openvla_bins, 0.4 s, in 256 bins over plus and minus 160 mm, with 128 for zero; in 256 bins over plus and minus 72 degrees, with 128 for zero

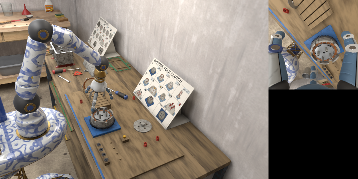R -215 59 1271, -20 76 62, 77 51 -38, 142, tips 0 -88 143, 76 44 144, -76 44 143. Base. Camera 919, 7 -83 -56

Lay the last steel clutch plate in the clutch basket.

129 111 146 143 128 152 255 128 128 128 128 128 128 128 128 128 128 128 128
